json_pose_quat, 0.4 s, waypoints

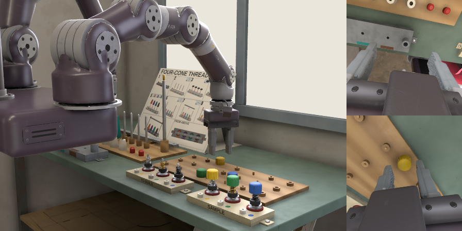R 585 -42 54, -1 1 -100, 91 -42 -1, 42. L 395 311 190, 0 0 -100, 0 -100 0, 94. Base. Camera -360 -944 385, 63 75 -17, 76 -65 -1
{"right": {"position": [0.585, -0.042, 0.054], "rotation": [0.005, -0.842, -0.539, 0.000], "gripper": 0.042}, "left": {"position": [0.395, 0.311, 0.190], "rotation": [0.000, 1.000, 0.000, -0.001], "gripper": 0.094}, "base": [0.000, 0.000, 0.000]}

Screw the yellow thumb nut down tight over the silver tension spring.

{"right": {"position": [0.586, -0.041, 0.026], "rotation": [0.005, -0.843, -0.538, 0.002]}, "left": {"position": [0.396, 0.311, 0.190], "rotation": [0.000, 1.000, 0.000, -0.002]}}
